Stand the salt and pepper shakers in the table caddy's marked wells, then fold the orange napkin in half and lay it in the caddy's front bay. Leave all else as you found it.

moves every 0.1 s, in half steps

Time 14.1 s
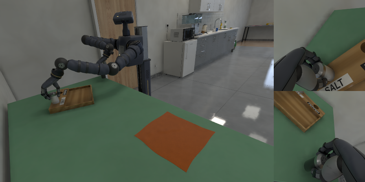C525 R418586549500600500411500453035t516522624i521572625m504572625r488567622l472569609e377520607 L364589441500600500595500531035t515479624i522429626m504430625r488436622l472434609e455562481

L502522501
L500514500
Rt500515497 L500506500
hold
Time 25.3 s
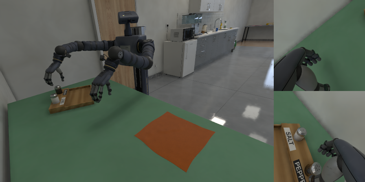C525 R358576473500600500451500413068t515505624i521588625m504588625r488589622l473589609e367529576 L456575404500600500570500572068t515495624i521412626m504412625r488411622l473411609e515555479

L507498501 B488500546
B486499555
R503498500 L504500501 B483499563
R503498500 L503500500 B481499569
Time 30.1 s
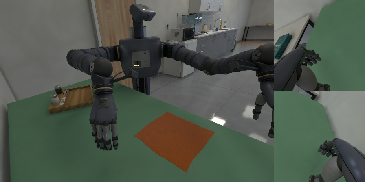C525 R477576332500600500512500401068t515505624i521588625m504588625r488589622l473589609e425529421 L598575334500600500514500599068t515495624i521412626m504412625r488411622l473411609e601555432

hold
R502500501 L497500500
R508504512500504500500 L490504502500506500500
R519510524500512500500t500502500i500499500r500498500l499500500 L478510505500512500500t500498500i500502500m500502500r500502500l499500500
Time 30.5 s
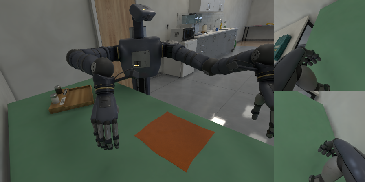C525 R478576333500600500511500401068t515505624i521588625m504588625r488589622l473589609e425529421 L597575334500600500516500599068t515495624i521412626m504412625r488411622l473411609e601556432

R535520545500520500500t500506500i500496500m500498500 L458520510500520500500t500496500i499500500m500501500
R550530562500528500500t500501500i500499500m500499500 L442526514500528500500t500498500i500501500m500502500l500499500
R558534574500534500500t500501500m500499500 L432530516500534500500t500495500i500501500
R561536577500536500500t500499500i500501500l500502499 L429532516500536500500t500489500i500505500m500504500
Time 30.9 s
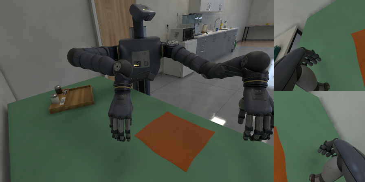C525 R489583347500600500488500401064t515508624i521586625m504587625r488587622l473587610e426527420 L584581338500600500538500593061t515490624i521413626m504414625r488413622l473411609e600561432

R565536578500536500500 L426534517500536500500t500501500i500501500m500500499
R564538579500536500500 L425534515499536502500m500499500
R564538579500536500500l500501500 L425534515499536502500
R563538578502536501500 L426534517502538501500
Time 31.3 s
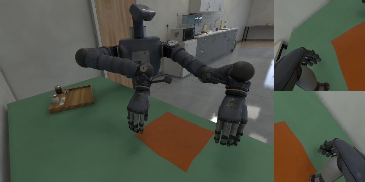C525 R503591364500600499462499407064t515508624i521586625m504587625r488587622l473585610e437528418 L567589341500600499561501579063t515492624i521414626m504413625r488413622l473411609e596567432

R561536577502536501500l500502499 L426532517502538501500
R559534573500534500500l499504499 L428534515500536500500
R548532561500528500500l499502499 L433536515500532500500
R535528545500520500500 L440536513500530500500
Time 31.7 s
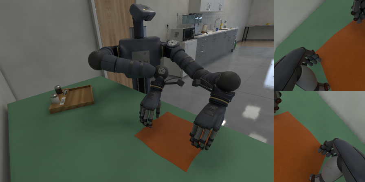C525 R515598378499600499442499418064t515508624i521586625m504587625r488587622l473587610e452532417 L553596345500600500579501561063t515492624i521414626m504413625r488413622l473411609e590570431

R519530524501512498500l500501499 L458538510500520500500
R506532508 L474538507500512500500
R500528500l500501500 L489534504
R500524500 L497526500
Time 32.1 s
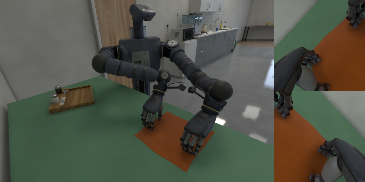C525 R517604380500600500439499420064t515508624i521586625m504587625r488587622l472589609e455536417 L548604346500600499584500554063t515492624i521414626m504413625r488413622l473411609e586574431

R500518500 L501518498
R500512500 L500510500
Rm500499500 L500508500
R500512500
hold
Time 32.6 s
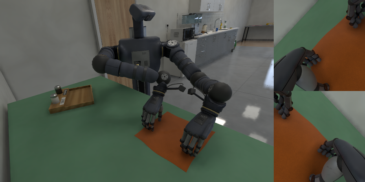C525 R517605380500600499439500420064t515507624i521586625m504587625r488587622l472589609e456537416 L548605346500600499584501554064t514493624i521414626m504414625r488413622l473411609e586574431

hold
Rm501499501 Lt501500500i500500499
R500510500t501505500i500495500m500496501r500496500l500496500 L501506498t501496500i500502499m500504500r500504500l500503500
Rm500495500r500495500l500495500 Lt501495500i500504500m500505500r500505500
Ri500495500r500495500l500495500 Li500506500r500505500l500503500
Rt500506500i500495500m500499500r500495500l500495500 Li500505500m500505500r500505500l500504500
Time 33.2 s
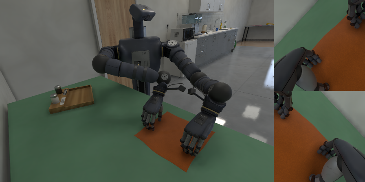C525 R517605380500600499439499420061t515508624i521581625m504586625r488582622l472583609e456537416 L548605346500600499584501554059t515492624i521419625m504416625r488419622l473415609e586574431

Ri500495500r500495500l500495500 Lt500495500i500505500m500505500r500505500
Ri500495500r500495500l500495500 Li500505500m500505500r500505500l500503500
Rt501501500i500495500r500495500l500495500 Lt500499500i500505500m500505500r500505500l500503500
Rr500495500l500495500 Li500505500m500505500r500505500l500503500
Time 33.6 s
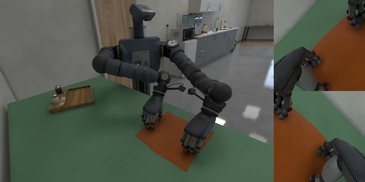C525 R517605379500600499439499420060t514507624i521579625m504586625r488575622l472576609e456537416 L548605346500600499584501554053t515491624i521425625m504419625r488425622l473420610e586574431

Ri500495500r500495500l500495500 Li500504500m500505500r500505500l500503500
Ri500495500m500501500r500495500l500495500 Li500504500m500505500r500505500l500503500
Rr500495500l500495500 Li500504500m500506500r500505500l500503500
R500510503502500501500t501505501i500498500m500499501r500505500l500507500 Li500504500r500505500l500503500
